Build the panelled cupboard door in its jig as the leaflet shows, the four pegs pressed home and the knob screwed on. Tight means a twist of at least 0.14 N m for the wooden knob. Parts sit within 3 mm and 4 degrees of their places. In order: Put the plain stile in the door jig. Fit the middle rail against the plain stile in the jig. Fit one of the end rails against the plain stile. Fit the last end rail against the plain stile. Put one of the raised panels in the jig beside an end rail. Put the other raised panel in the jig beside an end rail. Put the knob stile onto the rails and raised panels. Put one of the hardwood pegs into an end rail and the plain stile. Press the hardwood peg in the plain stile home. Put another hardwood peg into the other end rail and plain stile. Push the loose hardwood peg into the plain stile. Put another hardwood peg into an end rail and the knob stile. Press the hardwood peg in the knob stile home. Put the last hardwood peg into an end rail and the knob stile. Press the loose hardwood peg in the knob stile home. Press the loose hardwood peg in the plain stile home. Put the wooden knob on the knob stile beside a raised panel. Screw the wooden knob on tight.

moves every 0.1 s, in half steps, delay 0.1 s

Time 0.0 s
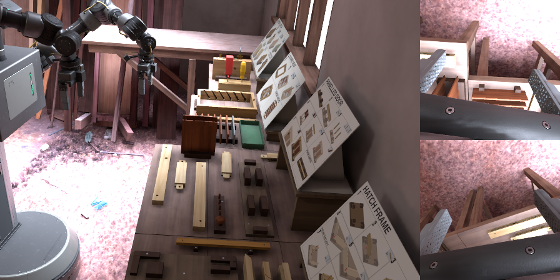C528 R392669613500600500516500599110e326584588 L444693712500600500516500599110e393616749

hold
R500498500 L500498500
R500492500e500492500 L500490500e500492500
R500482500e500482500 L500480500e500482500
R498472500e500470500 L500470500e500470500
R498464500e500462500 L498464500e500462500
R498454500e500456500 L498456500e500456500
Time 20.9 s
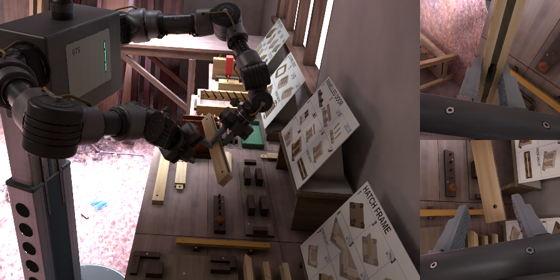C528 R508658521553561559569429511056e438595431 L521681569441580490580559509021e524590620

L579590561503506466500e505556524
L579588561503504466500e505554528
L577586561505506466500e503556524
L579586561505506464500e501556526
L581588561505506464500e497560526
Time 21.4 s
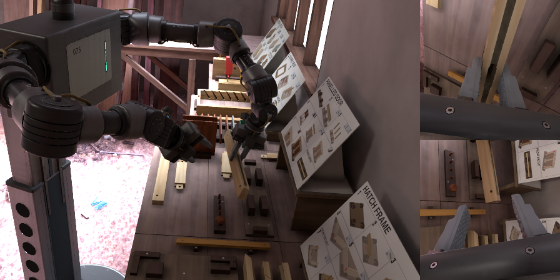C528 R508657521553561559570429512056e438595431 L541703584466594494594534506021e525604626

L581588561505506466500
L579588561505506466500
L568578551505506470500e491564514
L552570540503504476500e492558506
L531554523501502486500e492544496
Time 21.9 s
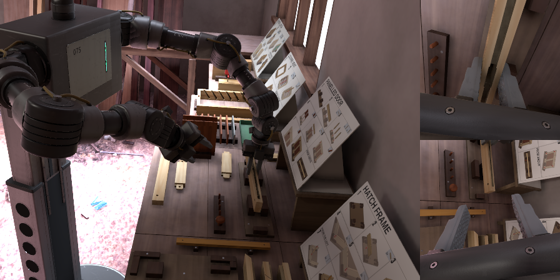C528 R508658521553561559570429512056e438595431 L560725599493600499600507500021e524619630

L514534509
L504518500
L500506498500500498500
hold
hold
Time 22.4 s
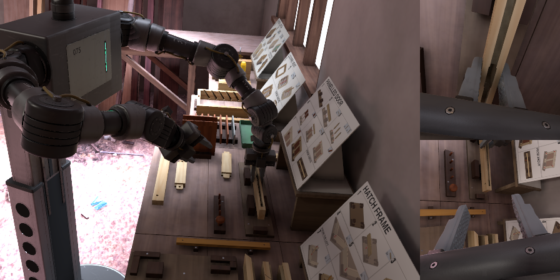C528 R508658521553561559570429512056e438595431 L564734602500600500600500499021e523626629

hold
hold
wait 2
L498496500
hold
hold
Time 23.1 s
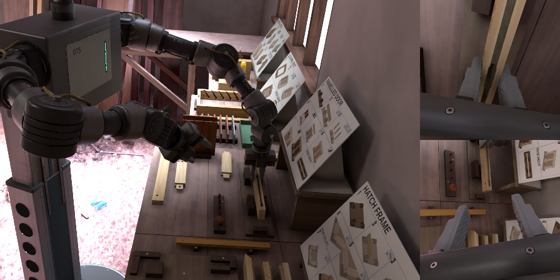C528 R508658521553561559570429512056e438595431 L564734602500600500600500500021e523626629

hold
L502506500504500500500
L502514502506500500500
L502524502508500500500e491534470
L502530504506498500500
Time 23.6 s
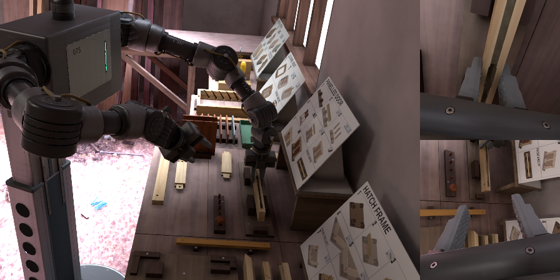C528 R508658521553561559570429512056e438595431 L565735602500600502600500500021e522627627

L500528502504498500500
L502522500
L502512496
L502506494500500500500
L502502492
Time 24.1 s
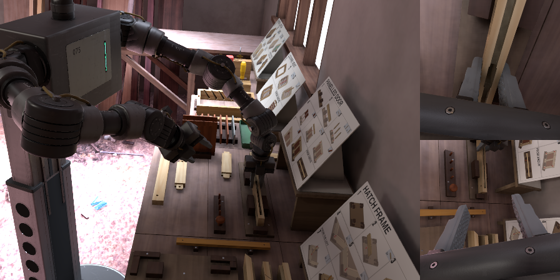C528 R508658521553561559570429512056e438595431 L564741602500600505600500500021e520634622

L502504494498500500500
L502508496494500498500
L502514496494500498500
L502516498494500500500
L502518498496500500500
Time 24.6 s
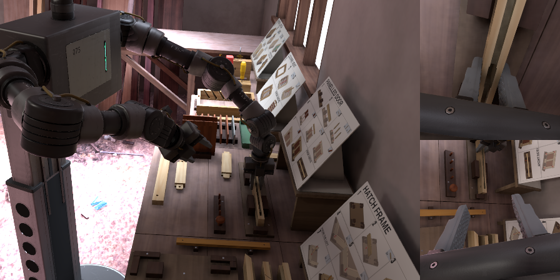C528 R508657521553561559570429512056e438595431 L564743602500600502600500500021e519635622

L502514500
L502510500
hold
hold
hold
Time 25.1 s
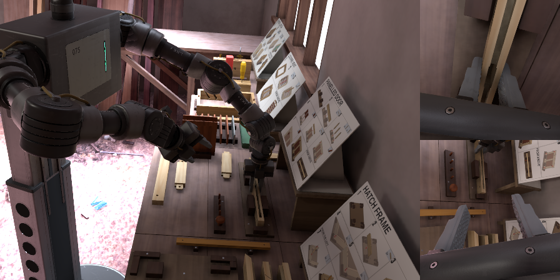C528 R508657521553561559569429512056e438595431 L564745602500600501600500500021e518638621

L502502500498500500514
hold
hold
hold
L498498500
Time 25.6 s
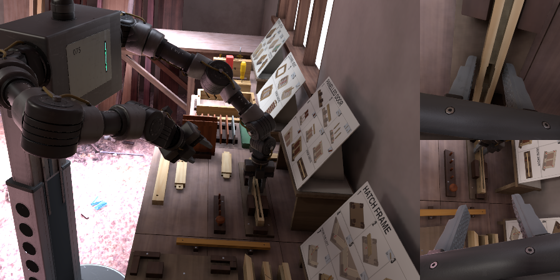C528 R508658521553561559570429512056e438595431 L565746602500600500600500500035e518638621

L498486500
L500472500
L498452504
L494440512498500500517
L480448541492502500500
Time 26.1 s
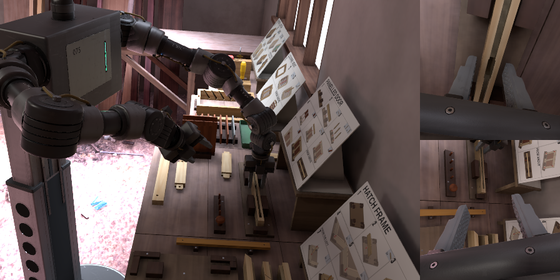C528 R508658521553561559570429512056e438595431 L565739602500600500600500500035e520634625

L463464572486502501500
L446482600480502501500e483466663
L441490613476502501500
L435496621476504503500
L435496621476504501500
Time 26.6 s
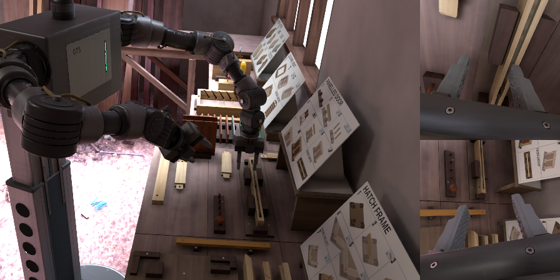C528 R508657521553561559570429512056e438595431 L554732623500599486600500498052e519623659

L435494619476502501500
L439494613476502501500
L450496592480502501500
L465496565486502501500
L481498533
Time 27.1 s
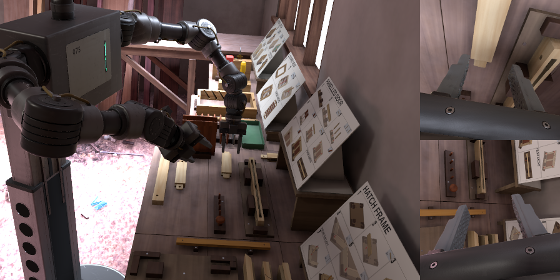C528 R508657521553561559570429512056e438595431 L540731650499595468600500496052e502620690

hold
L500500500500500500500
hold
hold
L498516498
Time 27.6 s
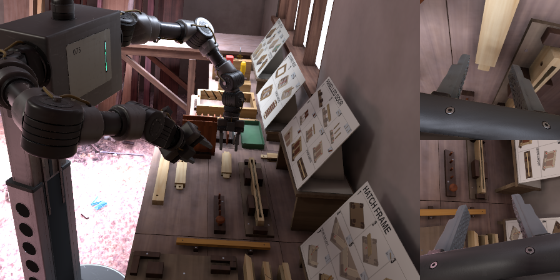C528 R508658521553561559570429512056e438595431 L539731652498594466600500496052e499620694

L500534494
L500558490e517532471
L500570488500498500500e519542465
L498568490
L498558490
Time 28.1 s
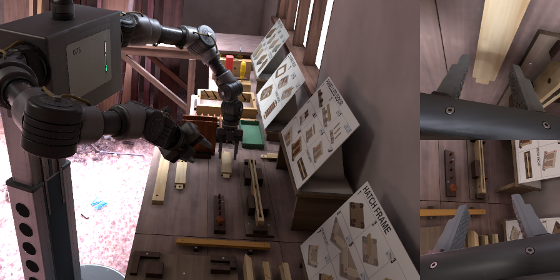C528 R508658521553561559570429512056e438595431 L538743651498594466600501496052e502626689

L500540494
L500526496
L500512498
hold
hold
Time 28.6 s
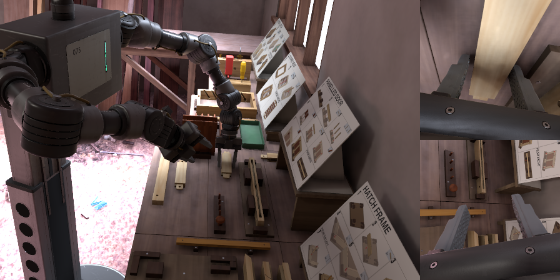C528 R508657521553561559570429512056e438595431 L538751649498594466600500497052e503633684

L500498500500500500460
L500498502500500500460
L500500500500500500460
L500500500500500500490
L500500500500500500490
L500500500500500500490
hold
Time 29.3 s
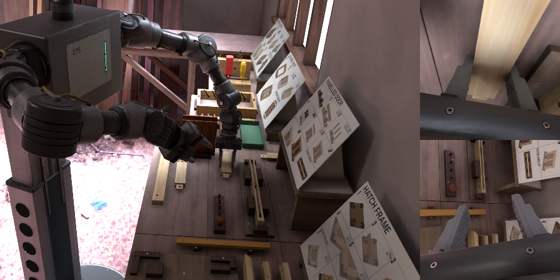C528 R508658521553561559570429512056e438595431 L538751649498594466600500497041e503633684

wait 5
L500502500
hold
hold
R509512516506502504500 L500492500
R519526535510506508500 L500480500
R535546563519510513500e558546542 L502456500500500498500
R545558582525512515500e566562553 L504436498500502496500
R550570596529514519500 L511414486503512484500
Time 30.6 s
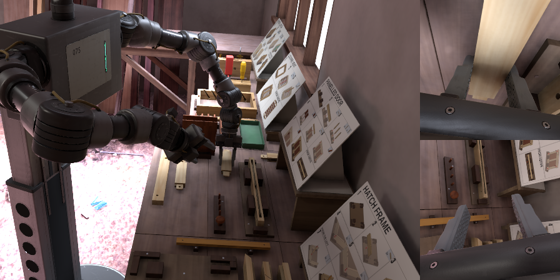C528 R512662527552560561573432504056e443600435 L538747649499594466600500497041e503630686

R552574600531514521500 L519406469507526468500
R552570598531514521500 L532406447514540445500
R552570598531514521500 L543414430521552429500
R552568596529514521500 L549426420529558423500e506480498
R550568594527512521500 L551436418539558422500e521492479
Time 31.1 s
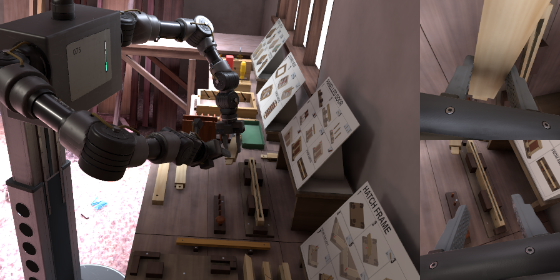C528 R525679551550552570583448480056e459621453 L544725640523593471590468471041e499618695

R541554574523510517500 L551448420547552424500e534508461
R528538553516508511500 L551454422553548426500
R513520525508504506500 L545462426557542432500e536544442
L541470428561536435500e539552426
R500500498 L537484430566530439500e557546388
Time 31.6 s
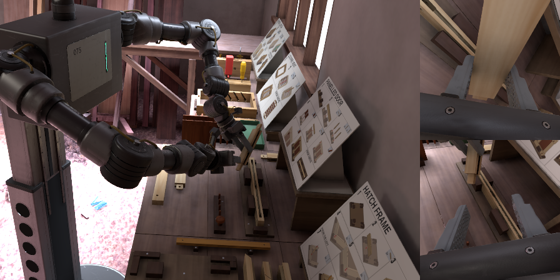C528 R534691568548546574587463466056e464636469 L556712620567572484536449422041e506621685

L537494432572526443500
L540504438568520449500e565540317
L536514446556514458500e526574347
L519526465537508472500e492588406
L505526486519504485500e484568453
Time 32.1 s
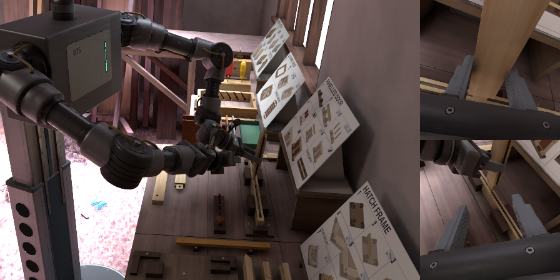C528 R534691568548546574587463466056e464636470 L565711604591541498502492400041e518633652

L502516500e489534482
Le494514496
hold
hold
L500500498
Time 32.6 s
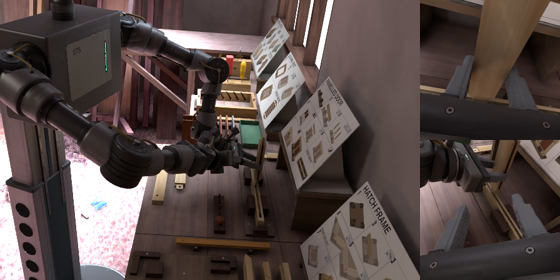C528 R534691568548546574587463466056e464636470 L566715603594534500500500400041e516641646

hold
hold
L500496502
L500490500500500498500e500500498
L500484500e500500496
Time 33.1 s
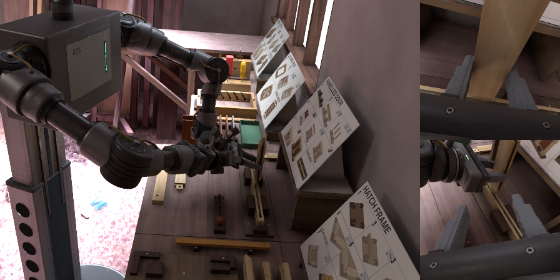C528 R534691568548546574587463466056e464636469 L566715603594535500500500400041e516641646

L498484500e500498496
L498490500e500500496
L498500498500500498500e496512498
L498508498e492518502
L500508500e490518504
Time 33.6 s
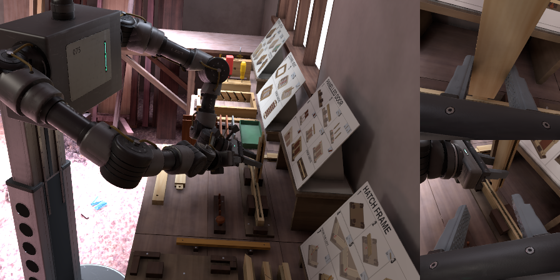C528 R534691568548546574587463466056e464636470 L566713602594534500500500400041e516642646

L500506500e494510504
hold
hold
hold
L500504500
L500510500e490516508
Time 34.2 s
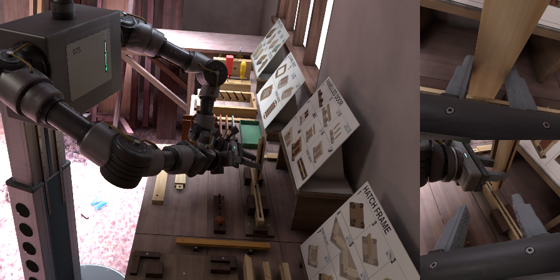C528 R534691568548546574587463466056e464636470 L566714602594533500500500400041e515644647

L500518502e484526511
L500524502e482528511
L500522502e486524507
L498516500e488520506
L498518500
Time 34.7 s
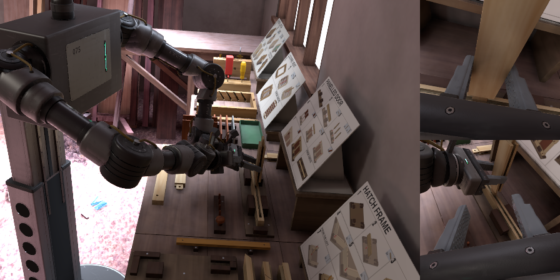C528 R534691568549546574587463466056e464636470 L566717603595532500500500400041e512649648

hold
hold
L498512500500500506500
L498506500e495502514
L496500500e495502518
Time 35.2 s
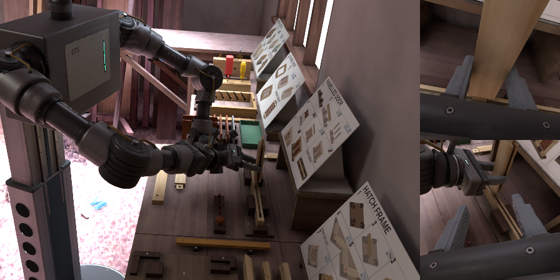C528 R533691568549546574587463466056e464636470 L566717602595531500500500400041e511650648

L496494500e495500518
L494492500e498498512
hold
hold
hold
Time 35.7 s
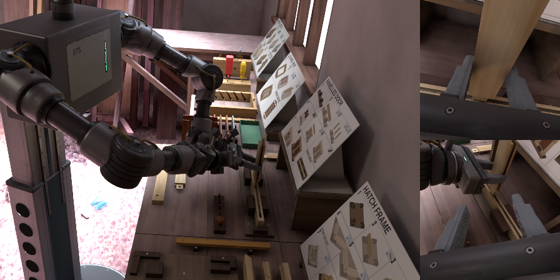C528 R534691568548546574587463466056e464636470 L565716603594534500500500400041e510651651

hold
L502502498
L502504498500500498500e492512502
L502508496e488518502
L500514498e486522503
